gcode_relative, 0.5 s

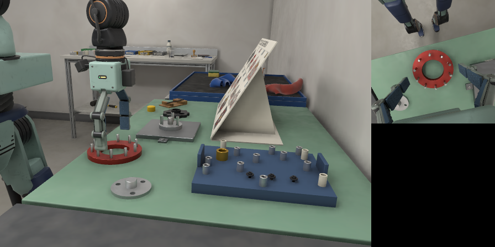R 353 -19 889, 0 0 -100, 0 100 0, 138. Base. Camera 623 -681 1137, -14 95 -29, 99 15 2

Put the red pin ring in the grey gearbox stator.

G91 G1 X0.6 Y0.2 Z-25.9
